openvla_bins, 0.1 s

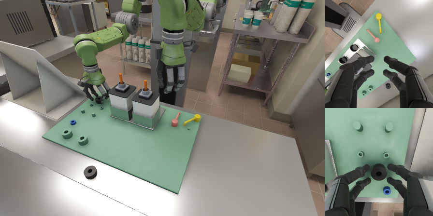R -315 -52 813, -4 76 64, -95 -23 21, 39, tips 18 -27 146, 18 28 146, -18 27 147, -18 -28 146. L 22 -75 556, -4 76 64, 39 61 -69, 21, tips 18 18 147, 18 -18 146, -18 -18 147, -18 18 147. Base. Camera 1353, 4 -76 -64

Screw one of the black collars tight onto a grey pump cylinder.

128 129 128 128 128 128 48 128 128 128 128 127 127 128 127 127 128 129 127 128 128 128 128 128 128 43 128 128 128 128 128 128 128 128 128 128 128 128 128 128 128
